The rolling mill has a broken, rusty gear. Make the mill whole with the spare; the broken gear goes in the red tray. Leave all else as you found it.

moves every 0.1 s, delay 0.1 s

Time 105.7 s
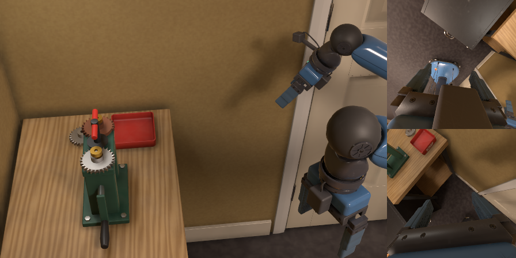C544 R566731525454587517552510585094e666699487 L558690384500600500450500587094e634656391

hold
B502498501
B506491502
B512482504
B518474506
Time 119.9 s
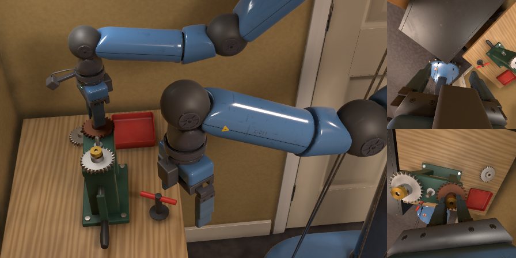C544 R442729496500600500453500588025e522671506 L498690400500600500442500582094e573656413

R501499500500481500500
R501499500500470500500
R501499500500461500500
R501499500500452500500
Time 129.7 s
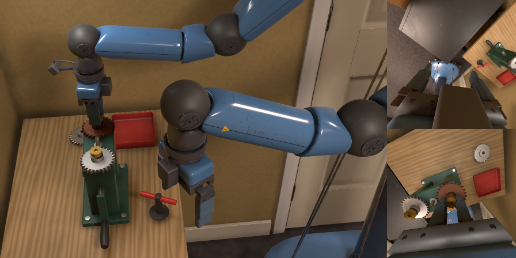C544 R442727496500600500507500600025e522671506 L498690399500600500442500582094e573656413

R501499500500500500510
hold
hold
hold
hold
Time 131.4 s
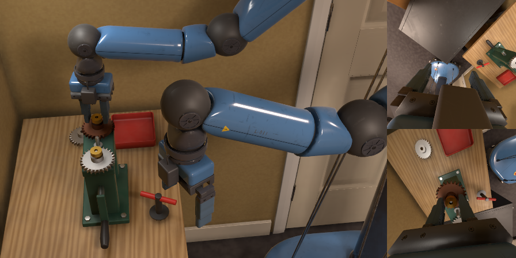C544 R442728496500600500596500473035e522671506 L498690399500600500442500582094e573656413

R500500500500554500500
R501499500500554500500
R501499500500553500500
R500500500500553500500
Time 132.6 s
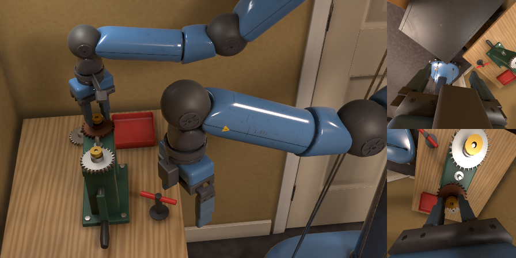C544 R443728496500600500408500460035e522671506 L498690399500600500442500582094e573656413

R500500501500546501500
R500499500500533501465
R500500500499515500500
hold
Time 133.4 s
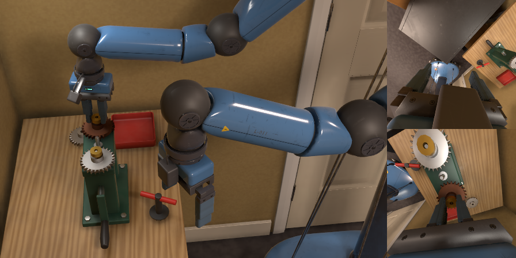C544 R442728496500600500400500506025e522671506 L498690399500600500442500582094e573656413

R501499500500474500500
R501499500500460500500
R501499500501452500500
R501499500501448500500
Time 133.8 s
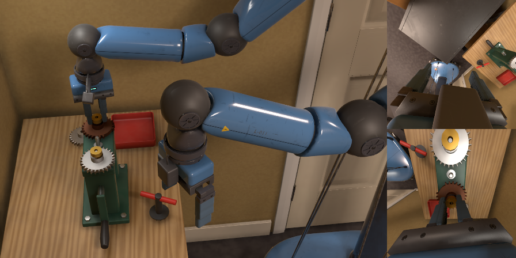C544 R442728496500600500411500455025e522671506 L498690399500600500442500582094e573656413

R501499500500446500500
R501499500500446500500
R501499500500446500500
R501499500500446500500
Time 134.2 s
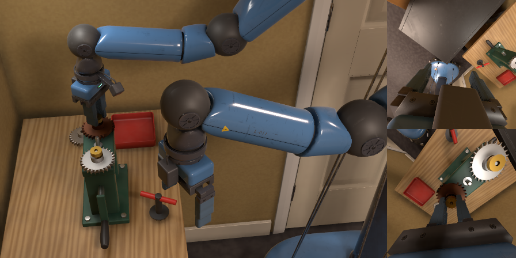C544 R442728496500600500472500404025e522671506 L498690399500600500442500582094e573656413

R501499500500446500500
R501499500500446500500
R501498500500446500500
R501498500500446500500
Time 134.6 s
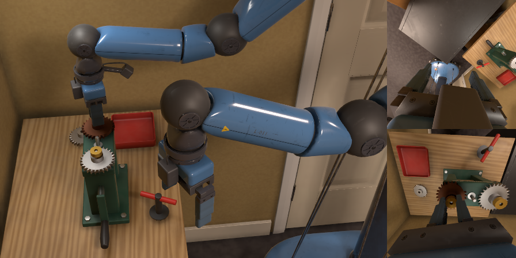C544 R442728496500600500560500420025e522671506 L498690399500600500442500582094e573656413

R501498500500446500500
R501498500500447500500
R501498500500447500500
R501498500500446500500
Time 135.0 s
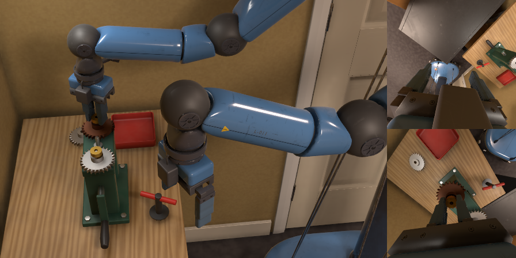C544 R442728496500600500599500488025e522671506 L498690399500600500442500582094e573656413

R501498500500446500500
R501498500500446500500
R501498500500446500500
R501498500500446500500
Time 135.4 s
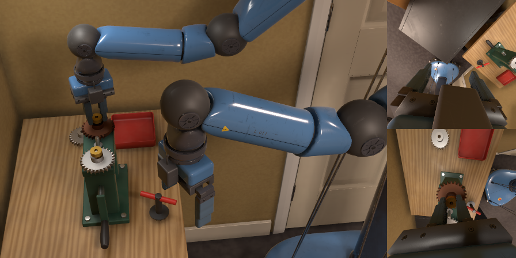C544 R442728496500600500582500557025e522671506 L498690399500600500442500582094e573656413

R501498500500446500500
R501498500500449500500
R501498500500455500500
R501498500500468500500
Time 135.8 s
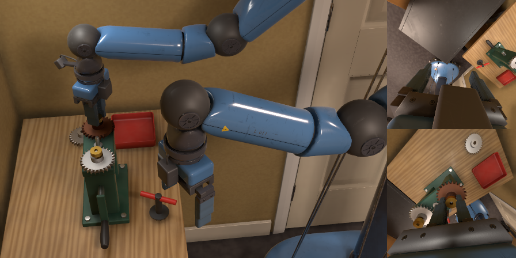C544 R442728496500600500520500598025e522671506 L498690400500600500442500582094e573656413

R501498500500485500500
hold
hold
R501498500500500500510
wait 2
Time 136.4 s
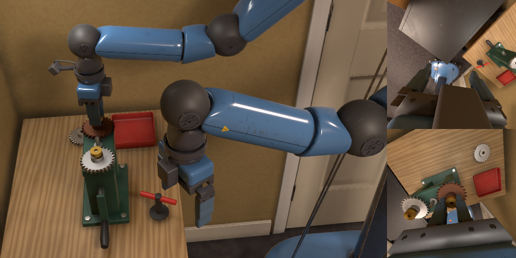C544 R442728496500600500507500600025e522671506 L498690399500600500442500582094e573656413

hold
R501499500500503500500
R500500500500519500500
R500501500500536500500
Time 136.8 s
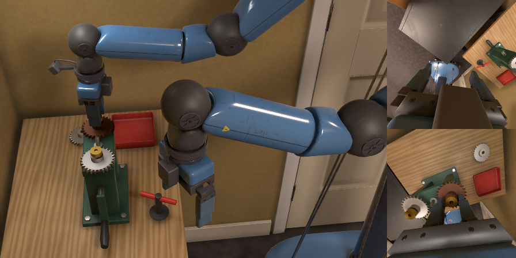C544 R443727496500600500513500599035e522671506 L498690399500600500442500582094e573656413

R500501500500548500500
R501500500500556500500
R501499500500559500500
R501499500500559500500
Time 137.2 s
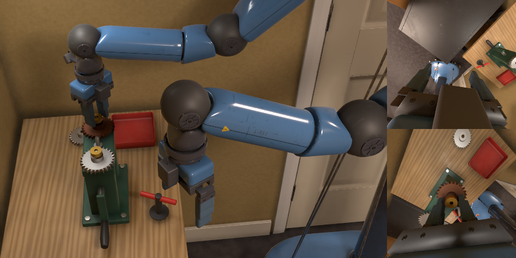C544 R442727496500600500584500554035e522671506 L498690399500600500442500582094e573656413

R500499500500558500500
R500500500500558500500
R500500500500559500500
R500500500500559500500
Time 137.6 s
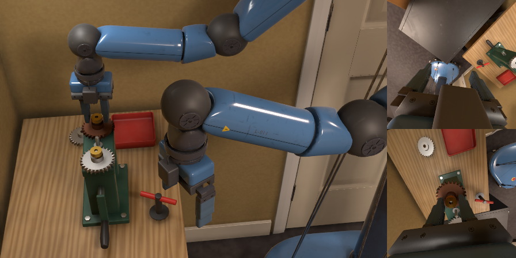C544 R442727496500600500598500479035e522671506 L498690399500600500442500582094e573656413

R500499500500559500500
R501499500500559500500
R501499500500559500500
R500500500500559500500
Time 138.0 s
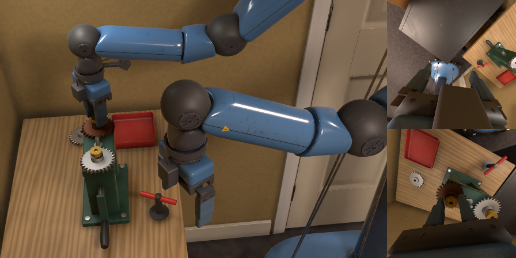C544 R443727496500600500545500411035e522671506 L498690399500600500442500582094e573656413

R500500500500559500500
R500500501500559500500
R500500501500558500500
R500499500500558501500
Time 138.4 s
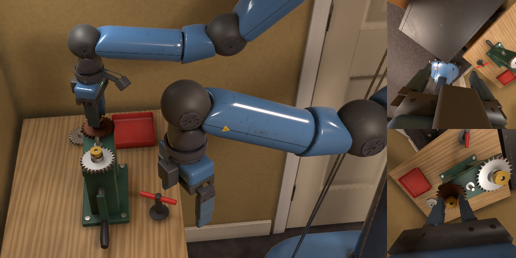C544 R442728496500600500458500409035e522671506 L498690399500600500442500582094e573656413

R501499500500559501500
R501500500499558500500
R500499500499553500500
R500499500500544500465
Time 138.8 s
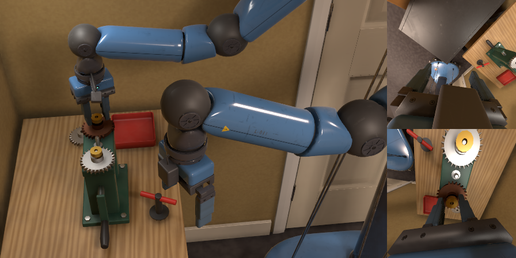C544 R442727496500600500401500483035e522671506 L498690399500600500442500582094e573656413

R500500500500526500500
hold
R501499500500501500500
hold
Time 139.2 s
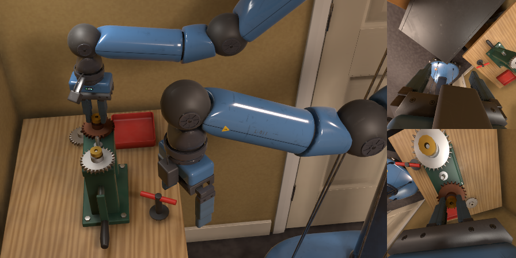C544 R442728496500600500400500507025e522671506 L498690399500600500442500582094e573656413

R501499500
R501499500500497500500
R501499500500481500500
R501499500500463500500
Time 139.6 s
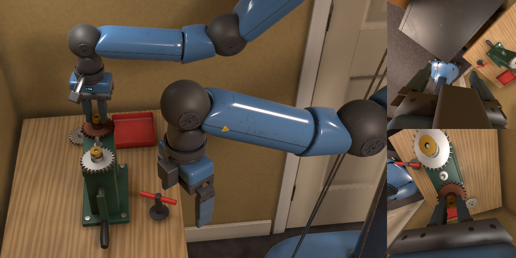C544 R442728496500600500400500495025e522671506 L498690399500600500442500582094e573656413

R501499500500451500500
R501499500500445500500
R501499500500442500500
R501499500500441500500
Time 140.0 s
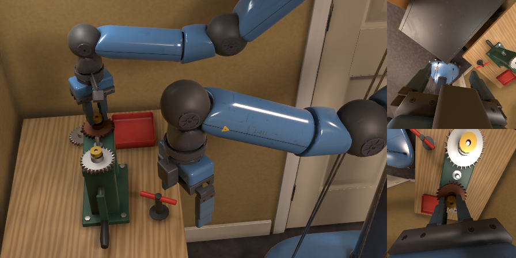C544 R442727496500600500427500432025e522671506 L498690399500600500442500582094e573656413

R501499500500441500500
R501499500500441500500
R501499500500441500500
R501499500500441500500
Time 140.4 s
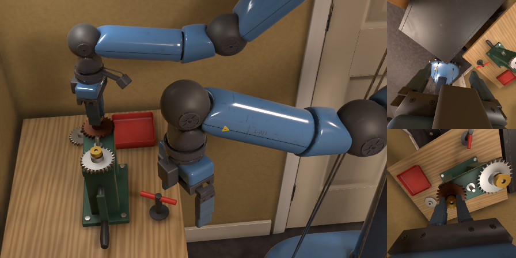C544 R442727496500600500508500400025e522671506 L498690399500600500442500582094e573656413

R501499500500441500500
R501498500500441500500
R501498500500441500500
R501498499500441500500
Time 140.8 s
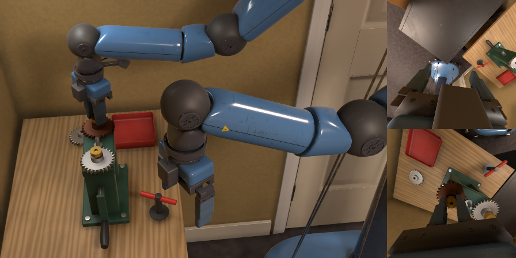C544 R442727496500600500583500444025e522671506 L498690399500600500442500582094e573656413

R501498499500441501500
R501498499500441500500
R501498500500441500500
R501498500499441500500
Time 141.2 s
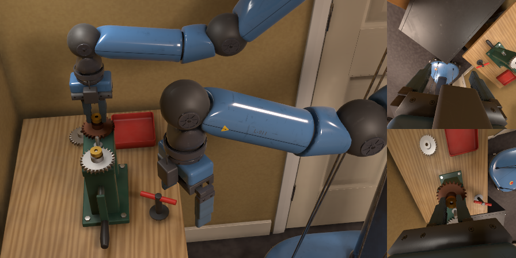C544 R442727496500600500595500530025e522671506 L498690400500600500442500582094e573656413

R501498500500441500500
R501498499500442500500
R501498499500447500500
R502498500500456500500
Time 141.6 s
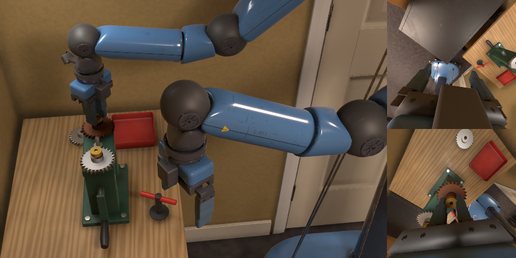C544 R442727496500600500538500593025e522671506 L498690400500600500442500582094e573656413

R502498500500474500500
hold
hold
hold
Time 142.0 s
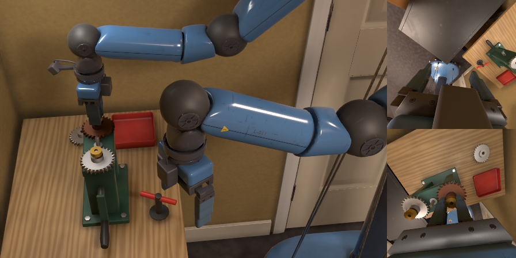C544 R442727496500600500507500600025e522671506 L498690399500600500442500582094e573656413

R502498500500500500510
hold
hold
hold
hold
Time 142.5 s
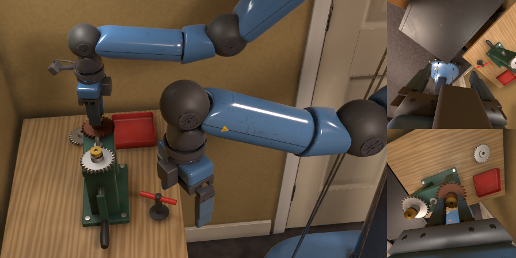C544 R442727496500600500506500600035e522671506 L498690399500600500442500582094e573656413

R500500500
R499501500500511500500
R499500500500528500500
R500500500500542500500
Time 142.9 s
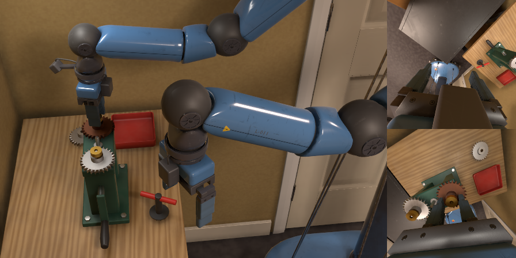C544 R442727496500600500526500597035e522671506 L498690399500600500442500582094e573656413

R501500500500552500500
R501500500500556500500
R501499500500557500500
R500499500500558500500
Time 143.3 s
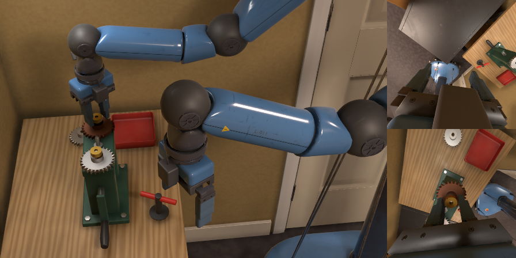C544 R443727496500600500593500536035e522671506 L498690399500600500442500582094e573656413

R500500500500558500500
R500500500500558500500
R500499500500558500500
R500499500500557500500
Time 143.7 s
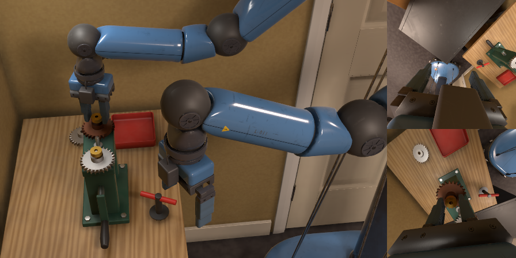C544 R442727496500600500592500461035e522671506 L498690399500600500442500582094e573656413

R501499501500557500500
R501500501500558500500
R500500500500558500500
R500500500500558500500
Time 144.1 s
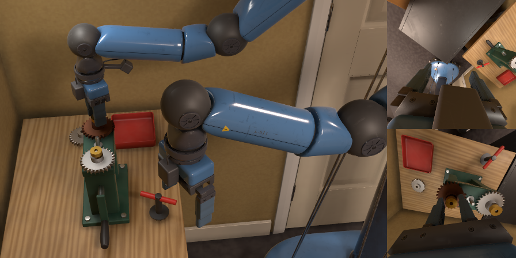C544 R443727496500600500529500404035e522671506 L498690399500600500442500582094e573656413

R500499500500558501500
R500499500500558500500
R501500500500557500500
R501500500500557500500
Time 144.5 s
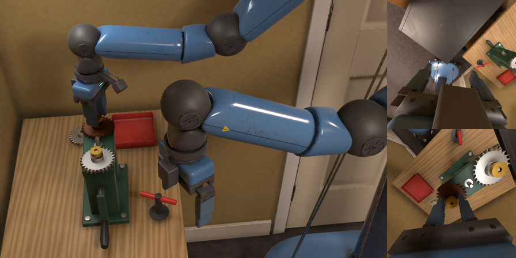C544 R442727496500600500444500417035e522671506 L498690399500600500442500582094e573656413

R500500500500558500500
R500499500500558500500
R500499500500557501500
R500500500500558501500
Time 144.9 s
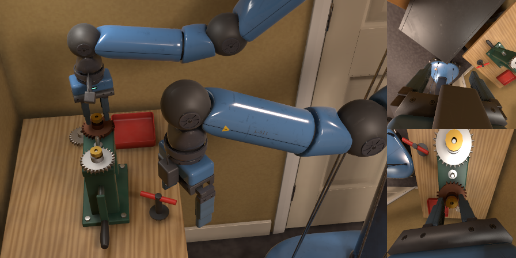C544 R442727496500600500401500490035e522671506 L498690399500600500442500582094e573656413

R501500500500558500500
R501499500499554500500
R500499500500548500500
R500500500500535500465
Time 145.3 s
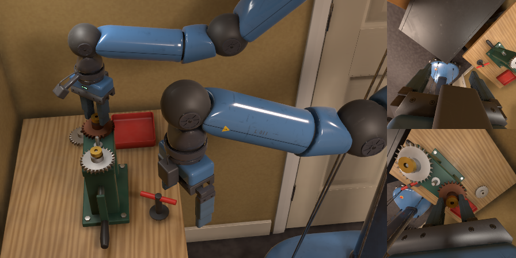C544 R442727496500600500429500570035e522671506 L498690399500600500442500582094e573656413

R500499500500516500500
R500499500500504500500
hold
R501500500
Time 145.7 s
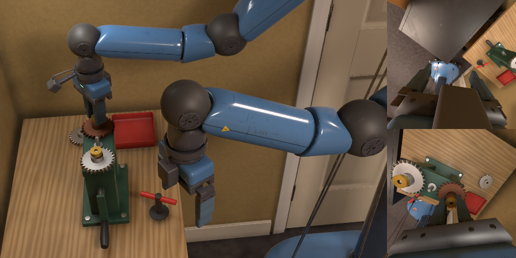C544 R442727496500600500435500576025e522671506 L498690400500600500442500582094e573656413

hold
R501500500500490500500
R501500500500472500500
R501499500500457500500
R501499499500448500500
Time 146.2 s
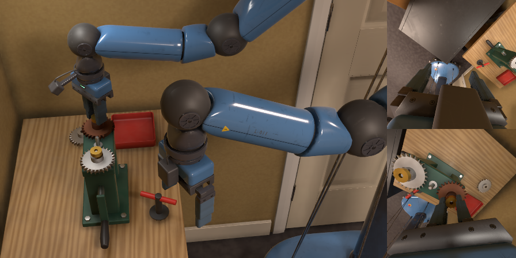C544 R442727496500600500416500554025e522671506 L498690399500600500442500582094e573656413

R501499499500444500500
R501499499500443500500
R501499500500442500500
R501498500500442500500
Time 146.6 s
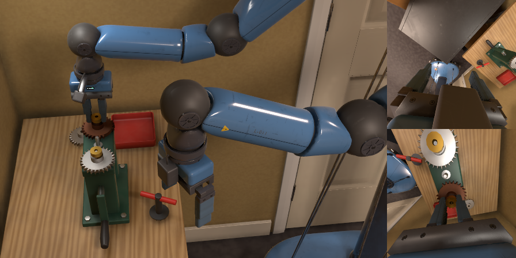C544 R442727496500600500404500473025e522671506 L498690400500600500442500582094e573656413

R501498500500442500500
R501498499500442500500
R502498499500442500500
R502497500500442500500
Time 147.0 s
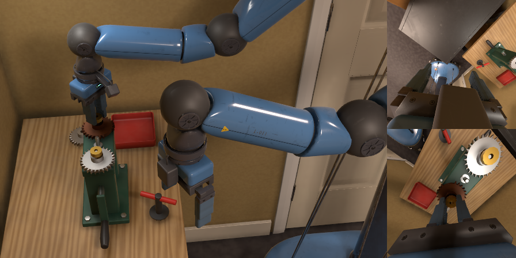C544 R442727496500600500470500405025e522671506 L498690400500600500442500582094e573656413

R502497500500442500500
R502497500500443500500
R502497500500443500500
R502497500500442500500
